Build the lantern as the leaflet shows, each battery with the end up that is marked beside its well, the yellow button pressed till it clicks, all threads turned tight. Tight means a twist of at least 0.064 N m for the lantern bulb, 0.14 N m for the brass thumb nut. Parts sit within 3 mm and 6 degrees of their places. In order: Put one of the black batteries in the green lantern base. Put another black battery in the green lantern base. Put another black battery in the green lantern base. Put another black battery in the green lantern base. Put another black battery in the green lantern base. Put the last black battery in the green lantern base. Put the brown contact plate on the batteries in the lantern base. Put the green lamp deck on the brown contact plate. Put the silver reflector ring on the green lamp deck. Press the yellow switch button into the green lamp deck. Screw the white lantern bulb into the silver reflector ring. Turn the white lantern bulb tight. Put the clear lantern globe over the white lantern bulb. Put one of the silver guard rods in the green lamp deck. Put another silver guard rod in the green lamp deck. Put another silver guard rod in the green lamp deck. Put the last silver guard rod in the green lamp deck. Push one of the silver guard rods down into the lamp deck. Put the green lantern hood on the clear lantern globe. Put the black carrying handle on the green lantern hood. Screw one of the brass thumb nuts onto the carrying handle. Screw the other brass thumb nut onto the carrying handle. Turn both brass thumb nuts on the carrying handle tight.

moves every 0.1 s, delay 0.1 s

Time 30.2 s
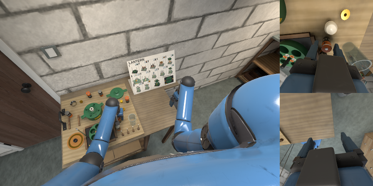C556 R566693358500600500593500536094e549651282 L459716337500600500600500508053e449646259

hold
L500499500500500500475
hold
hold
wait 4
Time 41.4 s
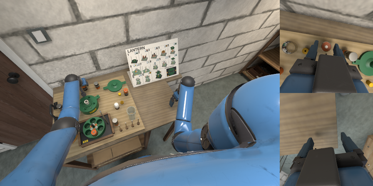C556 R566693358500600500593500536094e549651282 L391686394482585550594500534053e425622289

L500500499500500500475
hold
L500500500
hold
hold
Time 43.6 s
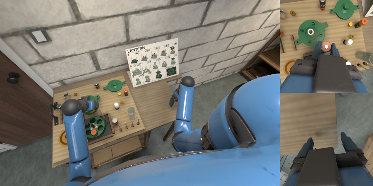C556 R566693358500600500593500536094e549651282 L428666339503584554600501493032e441652237

L516511465500522500500
L510512479500514500500
L505511489500507499500
hold
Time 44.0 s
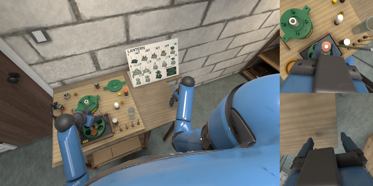C556 R566693358500600500593500536094e549651282 L435672323521585549592500460032e444653223

hold
hold
hold
L500503499
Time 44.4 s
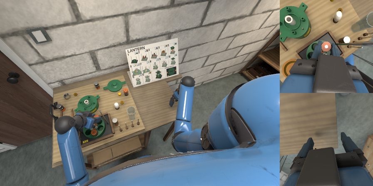C556 R566693358500600500593500536094e549651282 L435673322522584549591500459032e445653223

L500506500
L499506500
L500504500
L500506499
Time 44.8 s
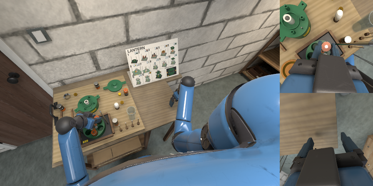C556 R566693358500600500593500536094e549651282 L435675323522584549591500459032e445653222

L500509499
L500513500
L500514500
L500513500
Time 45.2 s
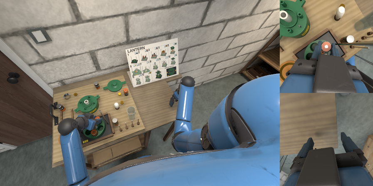C556 R566693358500600500593500536094e549651282 L435681322522584549591500459032e445653220

L500510500
L500505499
hold
hold
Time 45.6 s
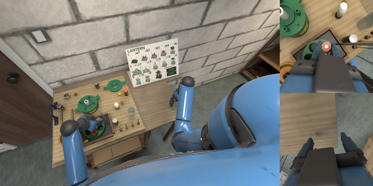C556 R566693358500600500593500536094e549651282 L435684322522584549591500459032e446653220

hold
R500500500500500500460 L500500500499501500513
R500500500500500500460
R500500500500500500460 L500500500500500500500
hold
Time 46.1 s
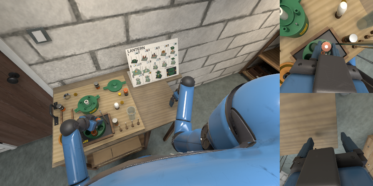C556 R566693358500600500593500536094e549651282 L435684322522585548591500459045e446653220

hold
R500499500500500500472
hold
hold
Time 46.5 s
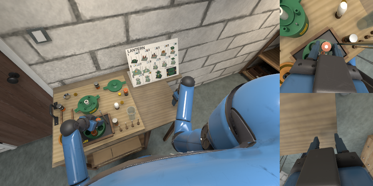C556 R566693358500600500593500536053e549651282 L435684322522585548591500459045e446653220

R494498502501499500500 L500496500
R483496505501498501500 L500488500
R467493508502496502500 L500482500
R453489512504494502500 L500479500
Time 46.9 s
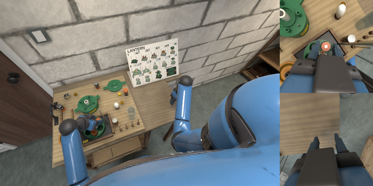C556 R561692360499600501593500538053e548651282 L435680322522585548591500459045e445653221

R444488513504493502500 L498477496499499500500
R441489513504493503500 L496478489498497500500
R440490511503494503500 L492485477495493499500
R439490509503494503500 L486496460491489498500
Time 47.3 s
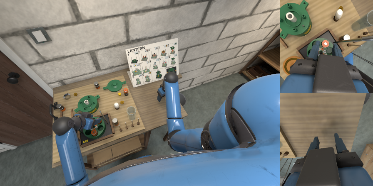C556 R533687366495600507588501548053e543650285 L433670317520586546593498464045e445653221

R439490508503494503500 L477505451490487499500
R438491507503494502500 L467510451492488499500
R439490508503494502500 L458512459494491499500
R439490511503494502500 L450513470
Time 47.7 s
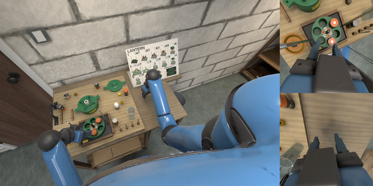C556 R506682370492599511583501556053e535648291 L419674297514591539598493481045e451652214

R441490516503494502500 L444513480496496500500
R443489520503493502500 L439511489493491500500
R450490521502493502500 L438509498489484501500
R459492518502494502500 L438508505485476502500
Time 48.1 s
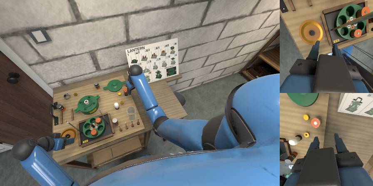C556 R482678377488598514577500564053e525642301 L394678291510594532599491495045e444653224

R471497514502496502500 L442507510483471503500
R484503509501497501500 L449506512484471504500
R494505504 L461505511487476505500
R499503501501500501500 L474506508491483505500
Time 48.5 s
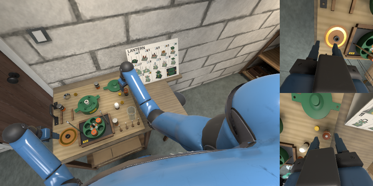C556 R473678382487598515574500568053e520638305 L373682296497599511593499537045e429650238

L485505505496490503500
hold
R500498500 L499500500500499501500
R500499500
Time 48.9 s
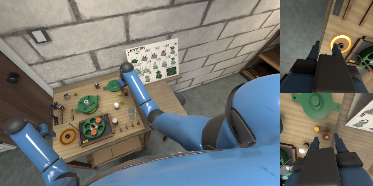C556 R473679381486598515574500567053e520639305 L369683297494600506589503545045e427650241

L500500500
hold
hold
R501499501
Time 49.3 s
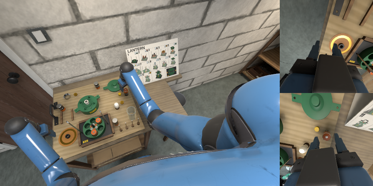C556 R473679382486598515574500567053e520639305 L369683297493600506589503545045e427650241

hold
hold
hold
R500508499
R499515499
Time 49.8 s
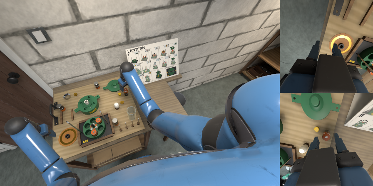C556 R473679382486598516574500567053e521639305 L369683297493600506589503545045e427650241

R499516499
R500513500
R501511500
R500509500
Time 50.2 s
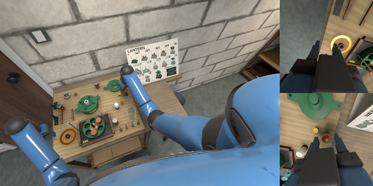C556 R473686382486598515574500567053e521640304 L369683297493600506589503545045e427650241

hold
hold
hold
hold
